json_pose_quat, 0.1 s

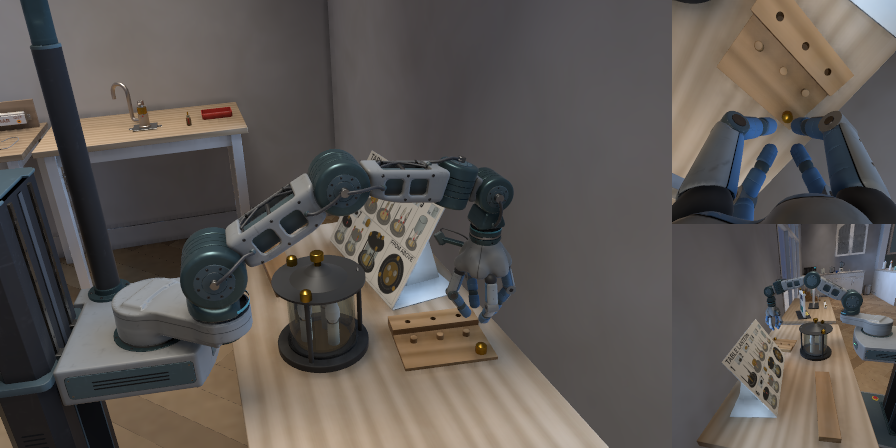R 713 -55 119, -1 0 -100, 100 -4 -1, 33, tips 0 -26 158, 26 0 158, 0 26 157, -26 0 157. Base. Camera 307 -974 785, 12 90 -43, 99 -15 -5
{"arm": {"position": [0.713, -0.055, 0.119], "rotation": [0.003, -0.721, -0.692, 0.004], "gripper": 0.033, "thumb": [0.000, -0.026, 0.158], "index": [0.026, 0.000, 0.158], "middle": [0.000, 0.026, 0.157], "ring": [-0.026, 0.000, 0.157]}, "base": [0.000, 0.000, 0.000]}

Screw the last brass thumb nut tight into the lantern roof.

{"arm": {"position": [0.721, -0.056, 0.082], "rotation": [0.001, -0.703, -0.711, 0.000]}}
